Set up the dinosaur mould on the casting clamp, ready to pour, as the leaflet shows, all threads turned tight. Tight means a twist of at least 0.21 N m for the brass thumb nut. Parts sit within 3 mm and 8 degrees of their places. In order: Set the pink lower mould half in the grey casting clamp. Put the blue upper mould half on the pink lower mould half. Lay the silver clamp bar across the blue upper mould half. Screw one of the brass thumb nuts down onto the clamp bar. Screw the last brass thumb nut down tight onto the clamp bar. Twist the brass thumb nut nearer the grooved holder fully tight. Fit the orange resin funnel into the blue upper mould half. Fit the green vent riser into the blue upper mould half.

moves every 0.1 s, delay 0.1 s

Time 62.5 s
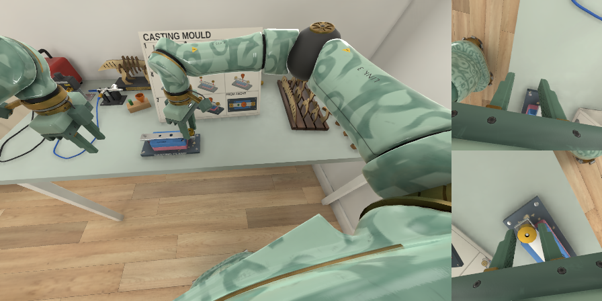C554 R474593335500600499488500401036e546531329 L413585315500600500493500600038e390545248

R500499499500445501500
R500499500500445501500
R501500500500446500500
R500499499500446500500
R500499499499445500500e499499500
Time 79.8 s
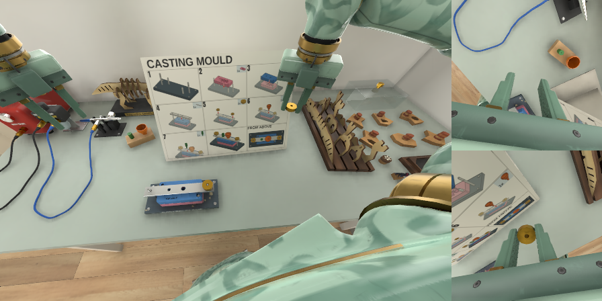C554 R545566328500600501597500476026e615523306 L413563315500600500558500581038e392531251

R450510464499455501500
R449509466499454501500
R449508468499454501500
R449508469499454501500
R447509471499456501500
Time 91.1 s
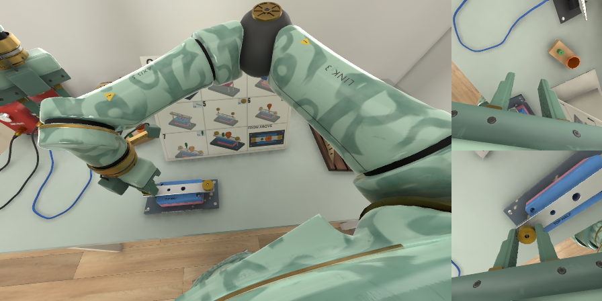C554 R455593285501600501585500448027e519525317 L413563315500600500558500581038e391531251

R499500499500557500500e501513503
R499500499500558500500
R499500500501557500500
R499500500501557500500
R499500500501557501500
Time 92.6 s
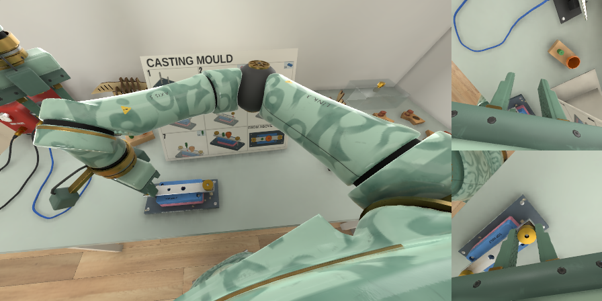C554 R455593284500600500417500556027e519546318 L413563315500600500558500581038e392531251

R500500501500549500510
R500500501500510500508
R500500500500468500500
R501500499500447500500
R501500499500443500500
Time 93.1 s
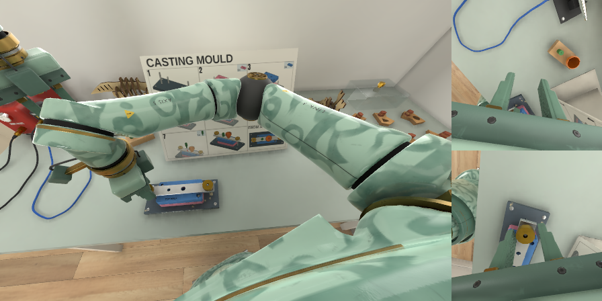C554 R455593285500600501429500570035e519546318 L413563315500600500558500581038e392531250

R500499500499443500500
R500499500499443500500
R500499499500443500500e500488500
R501499499500443500500
R501499499499443500500
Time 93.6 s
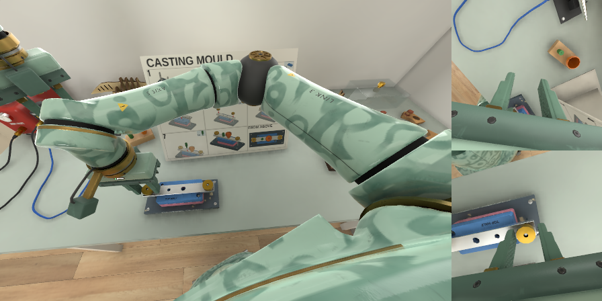C554 R455593285501600500404501471035e519538318 L413563315500600500558500581038e392531251

R500499500499443500500
R500499500500443501500
R500499499500443501500
R501499499500443500500
R500499500499443500500
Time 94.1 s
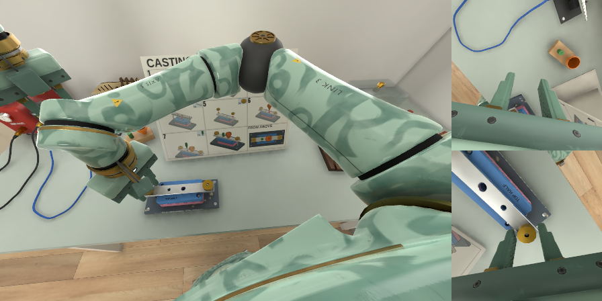C554 R455593285500600501478501402035e519530318 L413563315500600500558500581038e392531251

R500500500499443500500e500493499
R500500500500443500500
R501499499500443500500
R501499499499443500500
R500499499499444500500
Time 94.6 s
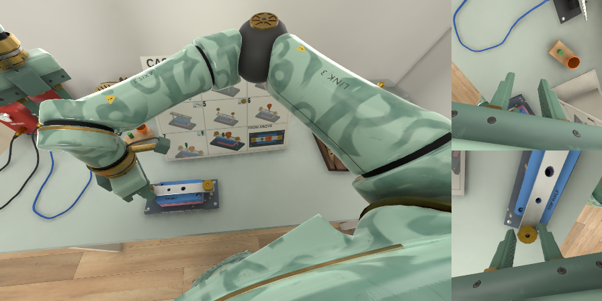C554 R455593285501600501575500434035e519525317 L413563315500600500558500581038e392531251

R500499500500444501500
R500499500500443501500
R500499499499443500500
R500500499499443500500e499498499
R501500500500443500500
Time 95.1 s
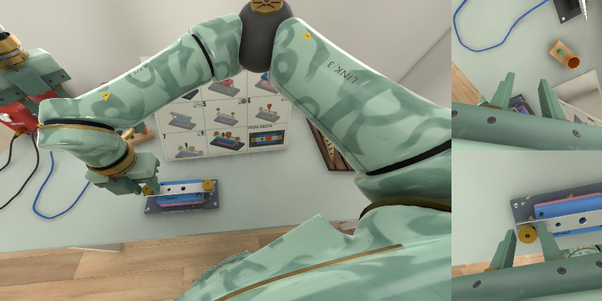C554 R455593285500600500597499522035e518522316 L413563315500600500558500581038e392531251

R501499500500443500500
R500499499500447500500
R500499499500466500500
hold
hold
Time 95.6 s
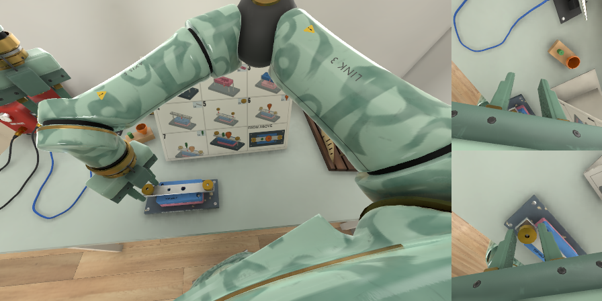C554 R455593285501600501541499591035e518519315 L413563315500600500558500581038e392531251

hold
R500500499500524500486
R500500500500547500500
R501500500500556500500
R500499500500557500500
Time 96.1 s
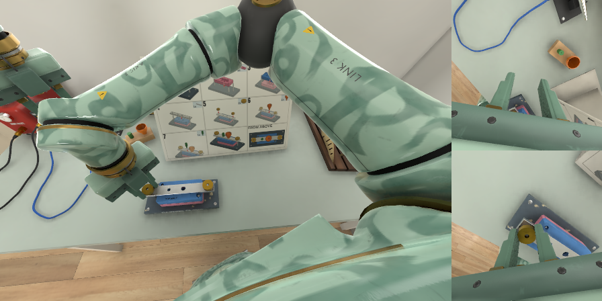C554 R455593285501600500575499566026e518520315 L413563315500600500558500581038e391531251

R500500500500557500500
R500500499501557500500e501510503
R500500499501557500500
R500500499500557500500
R499500499500557500500
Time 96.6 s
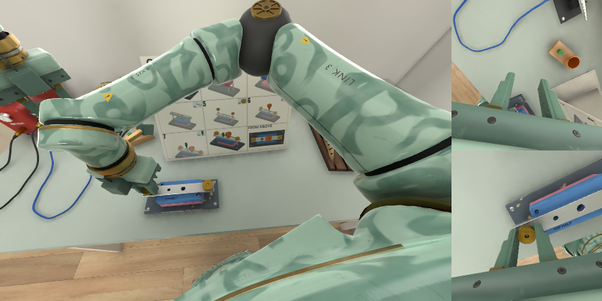C554 R455593285501600500597499477026e519524317 L413563315500600500558500581038e392531251

R499500500500557500500
R499500500500557500500
R499500500501557500500
R499500500501557500500
R499500500501557500500e501514502
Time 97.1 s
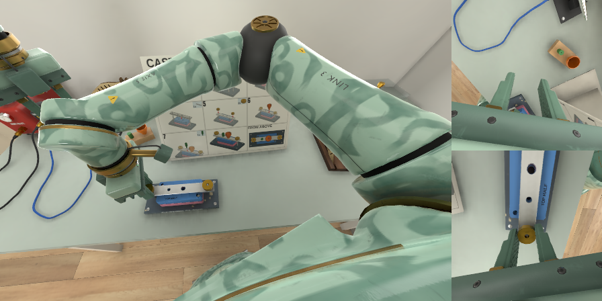C554 R455593285501600500527500404026e519528318 L413563315500600500558500581038e391531251

R499500500501557500500
R499500500501558500500
R499500501501557500500
R499500501501557500500
R499500501501557500500
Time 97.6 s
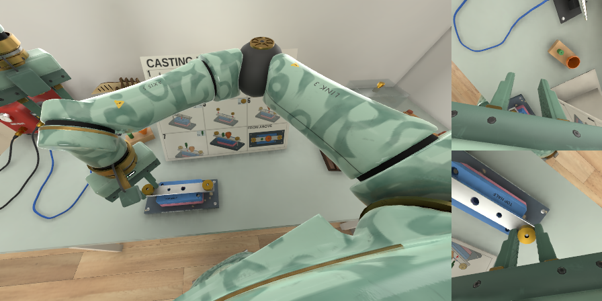C554 R455593285501600500429500429026e519535319 L413563315500600500558500581038e391531251

R499500501501557500500
R499500501501557500500
R499500501501558500500e500518499
R500501501500558500500
R500501501500557500500
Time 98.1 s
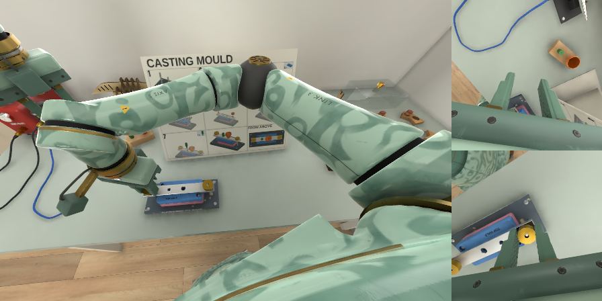C554 R455593284500600500407500538026e519545318 L413563315500600500558500581038e392531251

R500501501500557500500
R500501501501549500510
R500501501500510500500
R500500500500467500500
R500499499500447500500
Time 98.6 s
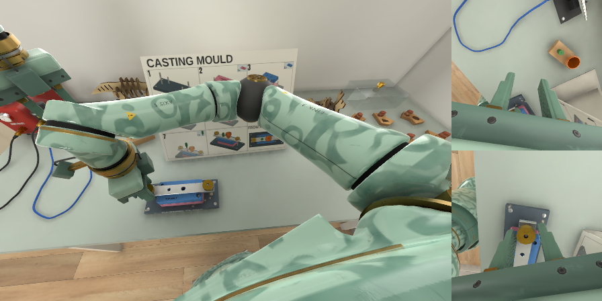C554 R455594285500600500444500583036e519548318 L413563315500600500558500581038e392531251

R501499499500443500500
R501499500500443500500
R500499500500443500500e500488501
R500499499499443500500
R500499499499443500500
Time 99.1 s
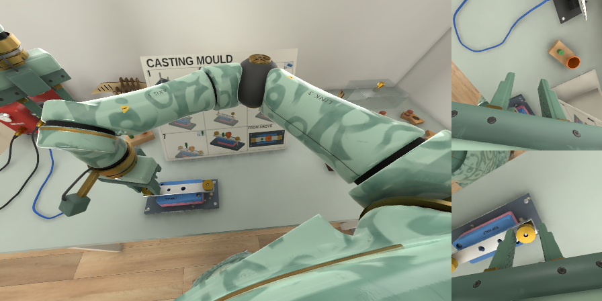C554 R455593285500600501400501492036e519540318 L413563315500600500558500581038e392531251

R500499500500443500500
R500499500500443501500
R501499499500443501500
R501500499500444500500
R500500499500444500500
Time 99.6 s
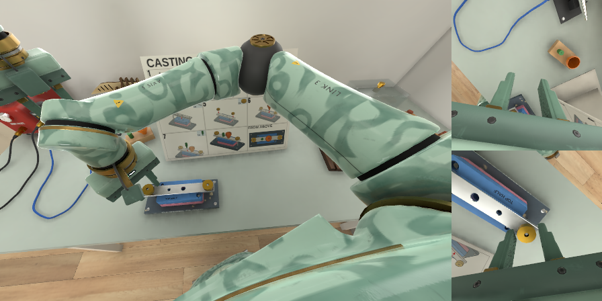C554 R455593285500600501449501414036e519533318 L413563315500600500558500581038e392531251

R500499499499443500500e500492499
R501499499499443500500
R501499500500443500500
R500499500500443500500
R500499499500443500500
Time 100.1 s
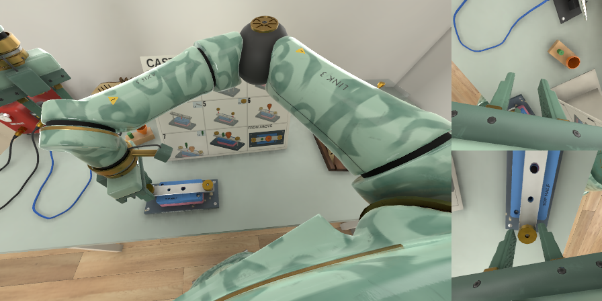C554 R455593285501600500559500419036e519526317 L413563315500600500558500581038e392531251

R500500499499443500500
R500499500499443501500
R500499500500443501500
R501499499500443500500e499494498
R501500499500443500500
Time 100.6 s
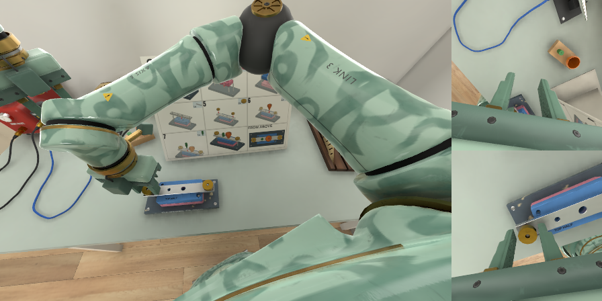C554 R455593285500600500600500502036e519522316 L413563315500600500558500581038e392531251

R500500500500443500500
R500499500500443500500
R500499499500447500500
R500499499500467500500
R501499500500488500500
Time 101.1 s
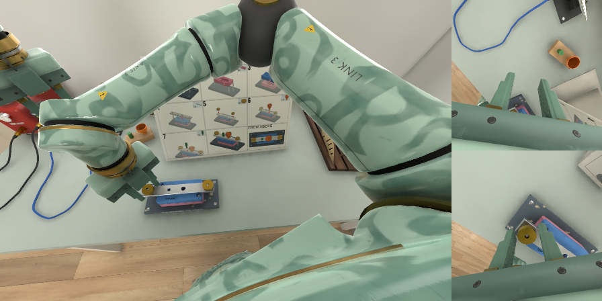C554 R455593285500600500549499587036e518519315 L413563315500600500558500581038e392531251

hold
hold
R500499499500524500486
R500499499500548500500
R500500499500557500500e501509503
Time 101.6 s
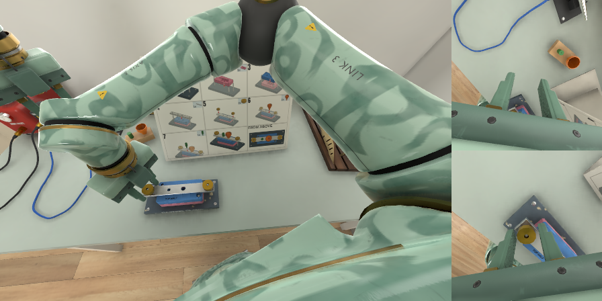C554 R455593285500600500551499586036e518519315 L413563315500600500558500581038e392531251

R500500499500557500500
R500500499500557500500
R499499499500557500500
R499499499500557500500
R499500499500557500495
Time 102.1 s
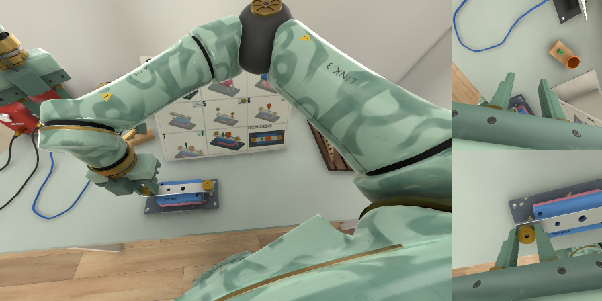C554 R455593285501600500599499487026e519524316 L413563315500600500558500581038e391531251

R499500499500557500500
R499500499501557500500
R499500499501557500500e500512502
R499500499500556500500
R499500499500556500500
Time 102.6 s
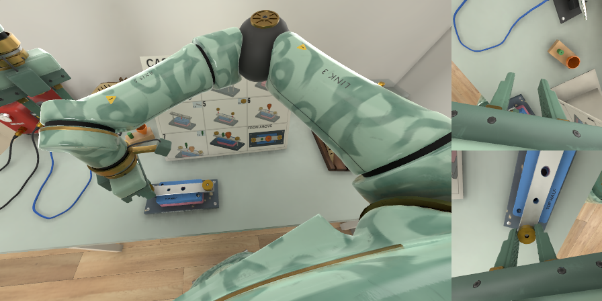C554 R455594285501600500537500407026e519529318 L413563315500600500558500581038e391531251

R498500500500557500500
R498500500501557500500
R498500500501557500500
R499500500501557500500
R499500500501557500500
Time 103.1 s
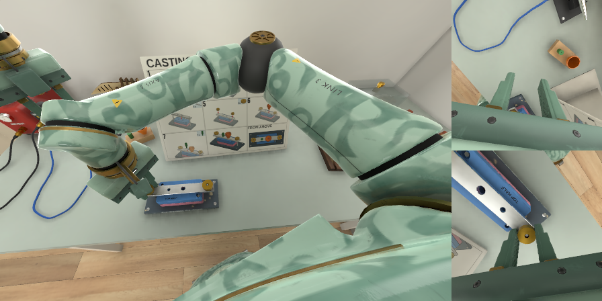C554 R455594285501600500437500422026e519534318 L413563315500600500558500581038e391531251

R499500500501557500500e500517501
R499500500501557500500
R499500500501557500500
R499500501500557500500
R499500501500558500500
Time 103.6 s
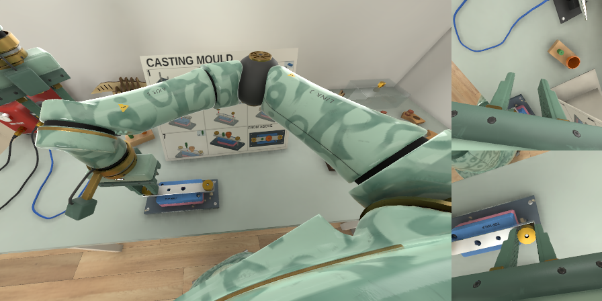C554 R455593284500600500400500506026e519541318 L413562315500600500558500581038e392531250

R499500501501558500500
R499500501501557500500
R499501501500549500510
R499500500500510500500
R500500500500468500500
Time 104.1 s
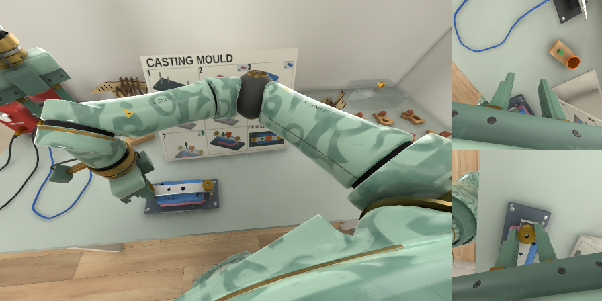C554 R455593284500600500453500589027e519548318 L413562315500600500558500581038e391531251

R500500499500447500500e501488502
R500499499500443501500
R500499500500443501500
R501499500500443500500
R501499499500443500500
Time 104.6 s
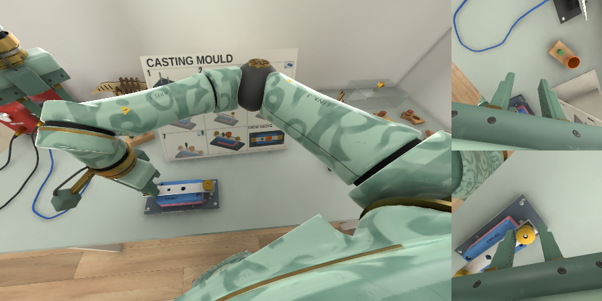C554 R455593285500600500401500514036e519540318 L413563315500600500558500581038e392531251

R500499499500443500500
R500499500500443500500
R500499500500443500500
R501499499499443500500e500491499
R501500499499443500500
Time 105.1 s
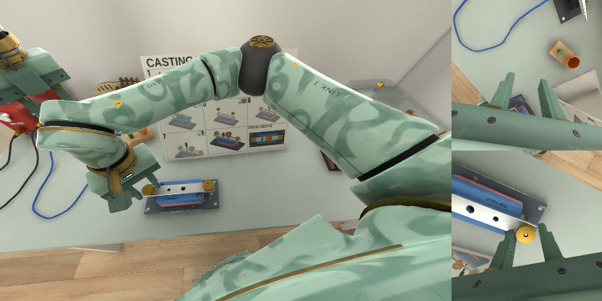C554 R455593285500600501440501420036e519533318 L413563315500600500558500581038e392531251

R500500500500443501500
R500499500500443501500
R500499499500443500500
R500499499500443500500
R500499499500443500500
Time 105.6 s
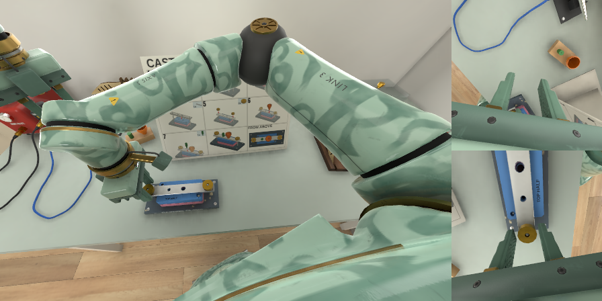C554 R455594285500600501541500409036e519527317 L413563315500600500558500581038e392531251

R501499500500443500500
R501499500500443500500e500495499
R500500499499443500500
R500500499499443500500
R500499500500444500500
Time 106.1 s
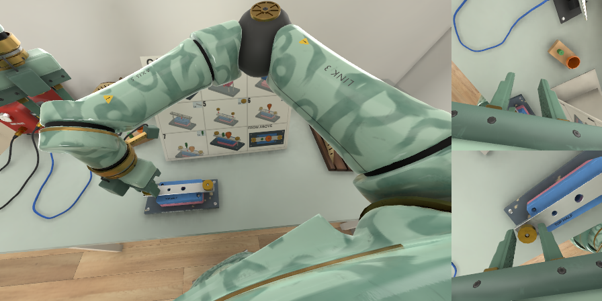C554 R455594285500600500598500481036e518524316 L413563315500600500558500581038e392531251

R500499500500443501500
R501499499500443500500
R501499500500443500500
R500500499500447500500
R500500499500467500500
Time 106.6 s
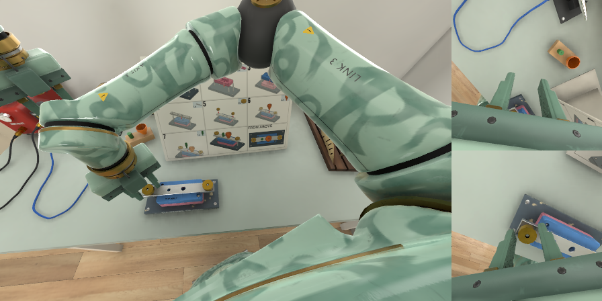C554 R455594285500600500557500582036e518519315 L413563315500600500558500581038e392531251

R500499499500488500500
R500499500
hold
R501499500500504500486
R501499500500523500500
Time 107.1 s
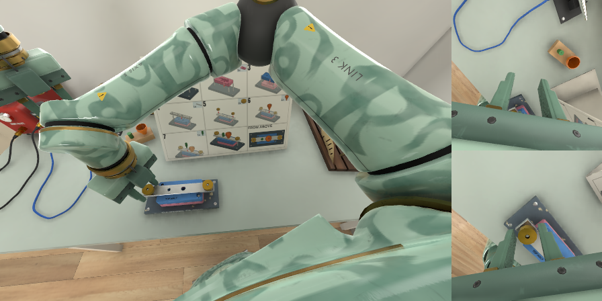C554 R455594285500600500540500592036e518519315 L413563315500600500558500581038e392531251

R501499500500544500500
R500499500500555500500e501508503
R500499499500556500500
R500499499500556500494
R500499499500557500500
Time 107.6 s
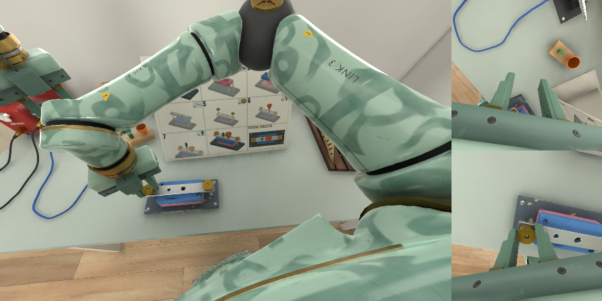C554 R455594285500600500595500530026e519522316 L413563315500600500558500581038e392531250

R500499499500557500500
R500499499500556500500
R499499499500556500500
R499499499500556500500
R499499499500556500500e501512503
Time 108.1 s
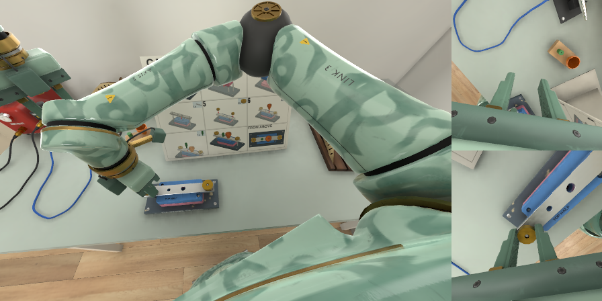C554 R455594285500600501574500432026e519525317 L413563315500600500558500581038e391531251

R499499500500556500500
R499499500500557500500
R499500500500557500500
R499500500500556501500
R499500501501556500500
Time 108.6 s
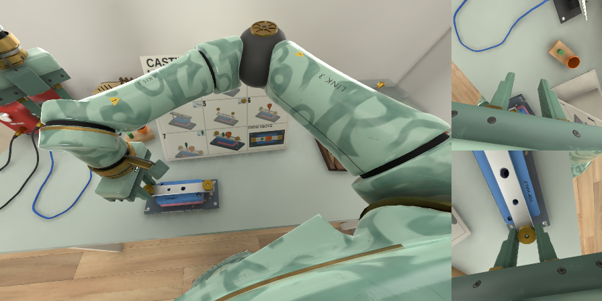C554 R455593285501600500488500401026e519530318 L413562315500600500558500581038e391531251

R499500501501556500500
R499500501501555500500
R499500500500544500500
R500500500500533500500e501511501
R500500500500527500500
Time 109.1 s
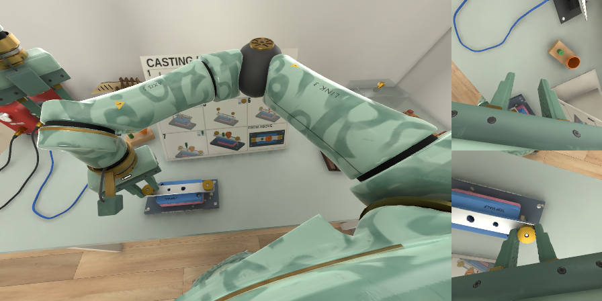C554 R455593285501600500411501454026e519535318 L413563315500600500558500581038e392531251

R500500500500526500500
R500500500500526500500
R500500500500526500500
R500500500500525500500
R500500500501525500500
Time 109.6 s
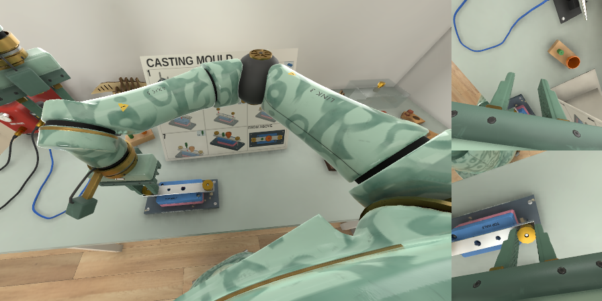C554 R455593285500600500400500506026e520540319 L413562315500600500558500581038e392531251

R500500500501526500500
R499500500500526500500
R499500500500526500500
R499500500500525500500
R499500500500519500500
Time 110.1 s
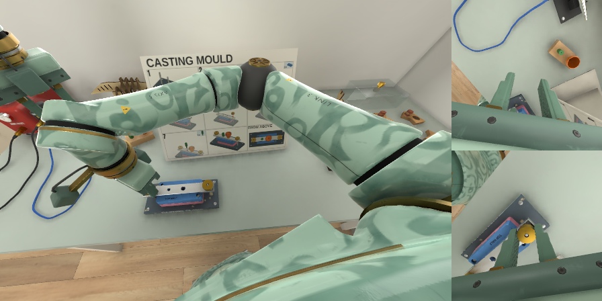C554 R455593285501600500414501551026e519543318 L413562315500600500558500581038e391531251

R500500500500493500500
hold
hold
hold
hold
R500500500500498500510
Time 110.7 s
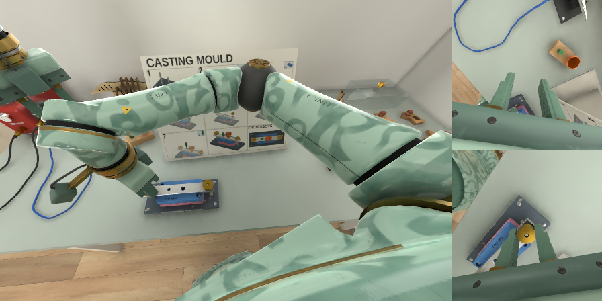C554 R455593285501600500414501551026e519543318 L413563315500600500558500581038e392531251

hold
hold
hold
R501499499500492500500
R500499499500472500500
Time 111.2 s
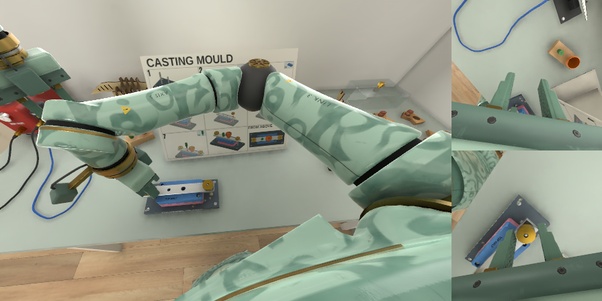C554 R455594285501600500411501546036e519543318 L413563315500600500558500581038e392531251

R500499499500454500500
R500499499500448500500
R500499500500456501500
R501499500500476501500
R501500500500492500486
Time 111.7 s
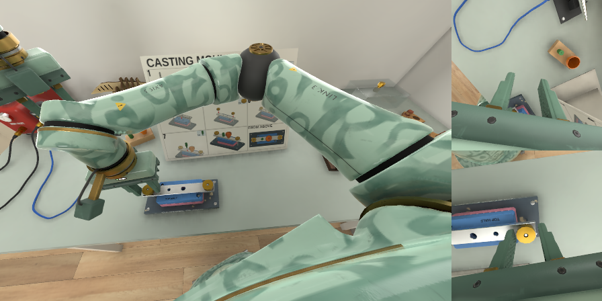C554 R455593285500600501403501476036e519537318 L413563315500600500558500581038e392531251

hold
hold
hold
R500500499500506500495
R500500499500520500500
R500500499500533500500
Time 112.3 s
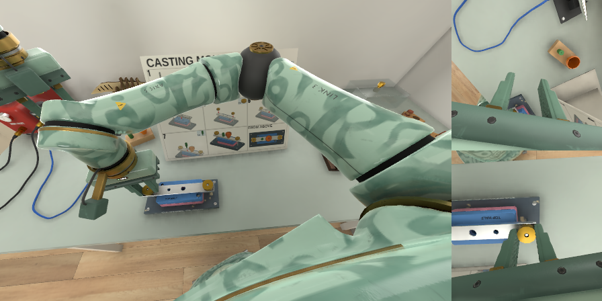C554 R455593285501600501402501480026e519537318 L413563315500600500558500581038e392531251

R500500499500541500500
R500500499500543500500
R500500500500539500500e500514499
R500500500500532500500
R500500500500522500500
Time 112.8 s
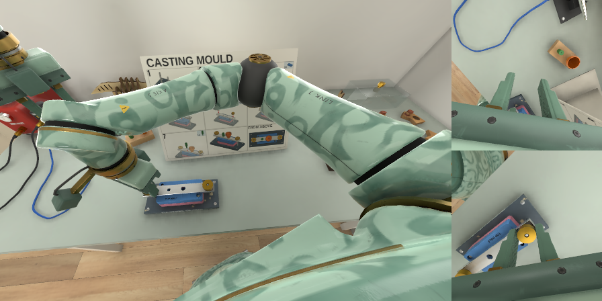C554 R455594285501600500411500546028e520543318 L413563315500600500558500581038e392531251

R500500499500513500510
R500500499500505500509
hold
hold
R500497500
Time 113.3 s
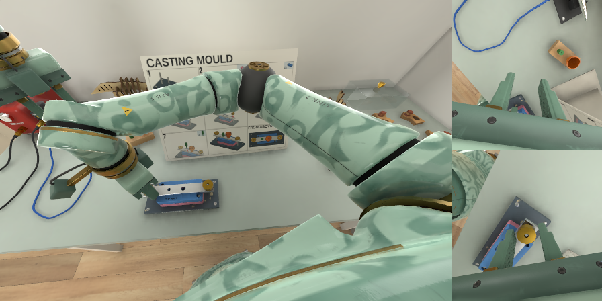C554 R455594285501600500420501560036e519544318 L413563315500600500558500581038e392531251

R500490500
R505483504500502500500
R516478514500505500500
R527475524500509500500 L503500499500499500500
R535474532500512500500 L511502496500496500500
